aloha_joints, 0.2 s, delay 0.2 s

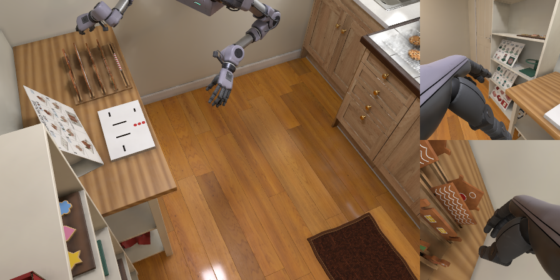R joints -25 47 119 -9 -86 41, 320 -560 208, -28 -52 -80, 88 -48 0, 24, tips 15 27 124, 22 66 126, 5 66 125, -11 40 66, -27 38 60. L joints -52 8 138 -35 -28 90, 297 301 244, 63 -29 -72, -63 -74 -25, 96, tips 15 12 123, 26 -105 124, 5 -106 125, -16 -106 122, -40 -102 103. Torso joints 713. Base. Camera 1150 1000 1425, -45 -37 -81, -63 78 -1
[-0.907, 0.138, 2.408, -0.615, -0.488, 1.578, 1.00, 0.015, 0.012, 0.123, 0.026, -0.105, 0.124, 0.005, -0.106, 0.125, -0.016, -0.106, 0.122, -0.040, -0.102, 0.103, -0.438, 0.814, 2.081, -0.157, -1.497, 0.709, 0.25, 0.015, 0.027, 0.124, 0.022, 0.066, 0.126, 0.005, 0.066, 0.125, -0.011, 0.040, 0.066, -0.027, 0.038, 0.060, 0.713, 0.000, 0.000, 0.000]

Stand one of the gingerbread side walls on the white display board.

[-0.909, 0.141, 2.407, -0.617, -0.488, 1.583, 1.00, 0.015, 0.012, 0.123, 0.026, -0.105, 0.124, 0.005, -0.106, 0.125, -0.016, -0.106, 0.122, -0.040, -0.102, 0.103, -0.354, 0.749, 2.016, -0.180, -1.466, 0.618, 0.26, 0.015, 0.027, 0.124, 0.022, 0.066, 0.126, 0.005, 0.066, 0.126, -0.011, 0.040, 0.066, -0.027, 0.038, 0.060, 0.713, 0.000, 0.000, 0.000]
